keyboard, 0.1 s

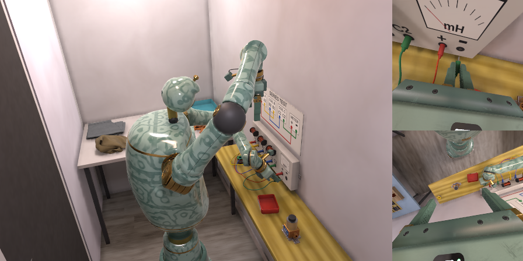R 168 485 1055, 0 100 0, -8 0 100, 110. L 327 986 1301, 65 74 16, 23 0 -97, 11. Base. Camera 1072, -4 46 89, 100 8 0

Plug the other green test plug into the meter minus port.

L> d6 r1 w1 x11
